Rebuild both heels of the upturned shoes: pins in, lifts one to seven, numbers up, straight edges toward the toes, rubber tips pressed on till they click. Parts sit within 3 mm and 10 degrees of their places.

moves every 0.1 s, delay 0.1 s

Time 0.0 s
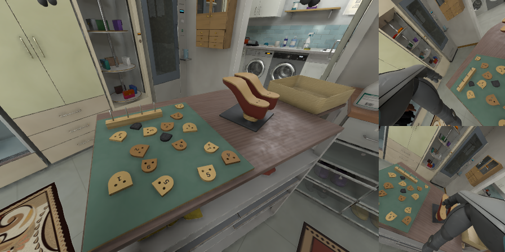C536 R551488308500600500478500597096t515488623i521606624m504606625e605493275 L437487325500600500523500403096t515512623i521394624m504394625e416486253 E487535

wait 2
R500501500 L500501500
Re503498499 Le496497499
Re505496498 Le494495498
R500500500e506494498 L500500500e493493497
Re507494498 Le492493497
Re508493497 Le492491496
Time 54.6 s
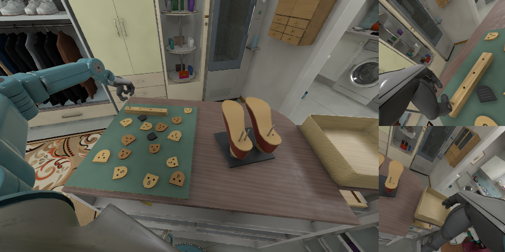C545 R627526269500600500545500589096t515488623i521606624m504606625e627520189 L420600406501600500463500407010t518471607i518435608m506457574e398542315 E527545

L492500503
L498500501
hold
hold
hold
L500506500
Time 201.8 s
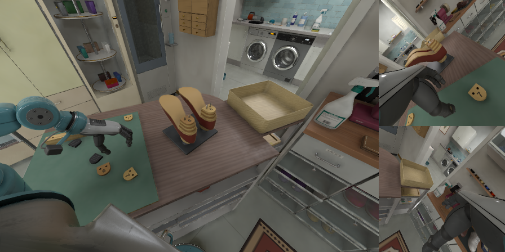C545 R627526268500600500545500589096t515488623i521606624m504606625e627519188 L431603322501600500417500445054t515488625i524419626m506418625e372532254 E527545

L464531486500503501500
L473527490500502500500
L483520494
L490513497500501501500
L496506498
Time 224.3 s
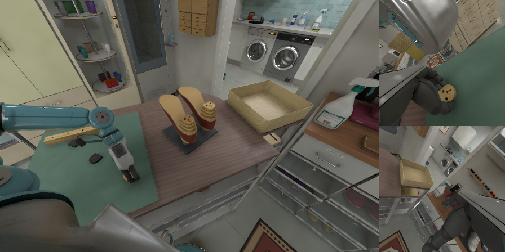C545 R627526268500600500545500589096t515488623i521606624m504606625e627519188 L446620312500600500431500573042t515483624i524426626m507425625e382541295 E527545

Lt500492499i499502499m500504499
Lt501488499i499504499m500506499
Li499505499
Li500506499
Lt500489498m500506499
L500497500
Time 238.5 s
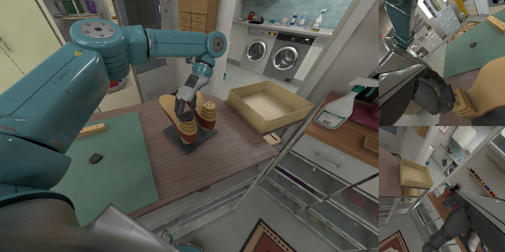C545 R627526268500600500545500589096t515488623i521606624m504606625e627519188 L500577347501600496559503580036t515480624i524430626m507428625e458522330 E527545

L501506509e511500499
L501508504e506501500
L500507502e501502500
L500506501
hold
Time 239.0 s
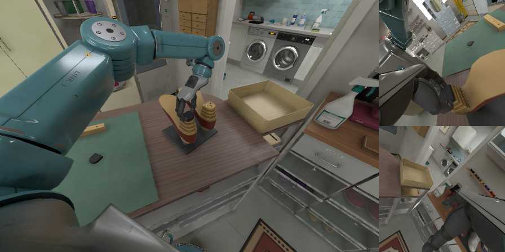C545 R627526268500600500545500589096t515488623i521606624m504606625e627519188 L500580349501600495560503580036t515480624i524430626m507428624e461522330 E527545

L500502499
Li499506499
hold
Lt500492499i499504499m500502500
Lt500497500i500502500m500501500
L500501500t500501500i500499500m500499500
L501501501t500501500i500499500m500499500
L501500501t500502500i500498500m500498500
L500495501t500502500i500498500m500498500
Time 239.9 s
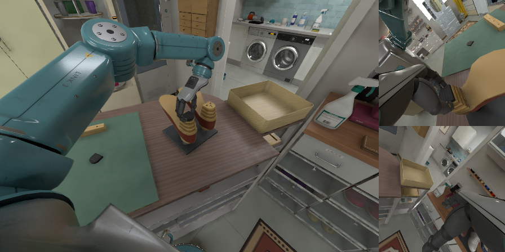C545 R627526268500600500545500589096t515488623i521606624m504606625e627519188 L500580349501600495560503580041t515483624i524428626m507426625e462522330 E527545

L500490501i500498500m500498500
L499492501502500501500t500500499
L498496500505500501500t500499500i500496499
L498498500504500501500i500497499
Le501495499
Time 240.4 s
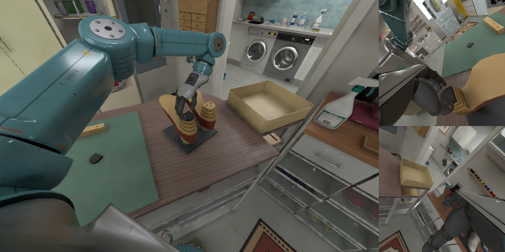C545 R627526268500600500545500589096t515488623i521606624m504606625e627519188 L500577349500600500560500580044t515483624i524424625m507424625e460520329 E527545

hold
hold
hold
Lt500497500i500502500m500502500
Lt500495500i500504500m500504500
Lt500495500i500505500
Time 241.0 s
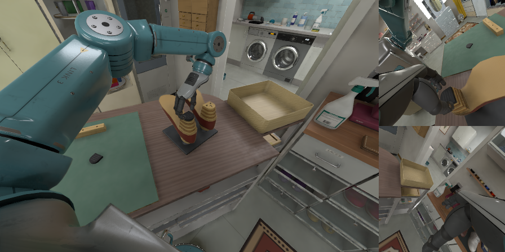C545 R627526268500600500545500589096t515488623i521606624m504606625e627519188 L500577349500600500560500580040t515481624i524425625m507426625e461519329 E527545

Lt500495500i500504500m500504500
Lt500496500i500504500m500504500
Lt500496500i500504500m500504500
Lt500496500i500504501m500504501
Lt500496500i500504501m500504501
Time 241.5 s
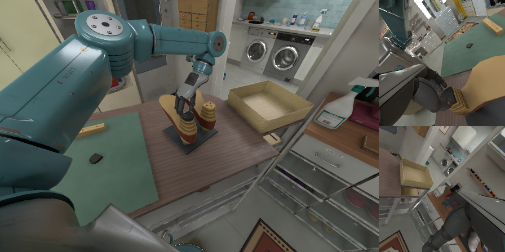C545 R627526268500600500545500589096t515488623i521606624m504606625e627519188 L500577349500600500560500580026t515474625i524432626m507433625e461519329 E527545

Lt500495500i500505500m500505500
Lt500495500i500507500m500506500
Lt500496500i500507500m500506500
Lt500495500i500507500m500505500
Lt499495500i500507500m500506500
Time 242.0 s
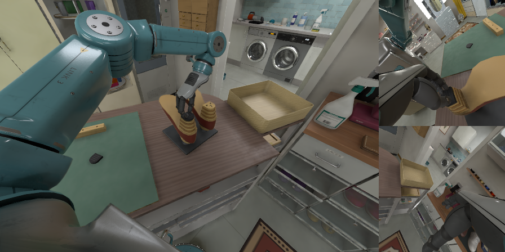C545 R627526268500600500545500589096t515488623i521606624m504606625e627519188 L500577349500600500560500580012t516467625i524441626m507441626e461519329 E527545

Lt499495500i500507500m500506500
Lt500495500i499507499m500506500
Lt500495500m500505500
L501501501t500495500
L503502503t500498499m499502499
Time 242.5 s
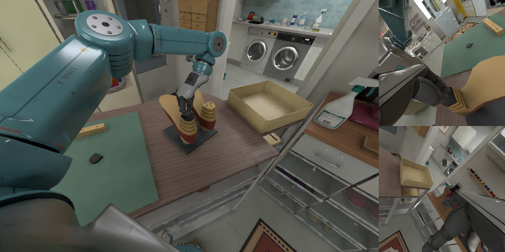C545 R627526268500600500545500589096t515488623i521606624m504606625e627519188 L500577349500600500560500580000t515460625i524449625m507449626e461519329 E527545

L506503504t501493498i499504499m499504498
L505507503t501487495i499506497m499506496
L503512501i499506498m500506497
L502515500t501485494i498507497m500507497
L502518501
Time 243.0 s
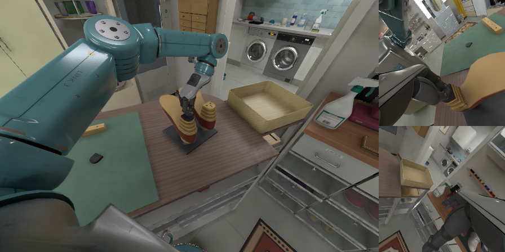C545 R627526269500600500545500589096t515488623i521606624m504606625e627519189 L502578351500600500560500580000t515458624i524451625m507452624e464521330 E527545

hold
L501518501
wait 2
L501511501
L500505501
L496501498
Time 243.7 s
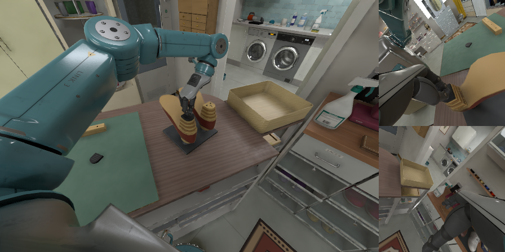C545 R627526268500600500545500589096t515488623i521606624m504606625e627519188 L501578350500600500560500580000t515458624i524451625m507452625e463521329 E527545

L492499494
L491503492m498505497e487493500
L493508493e490498501
L497513496e495503501
L499517498
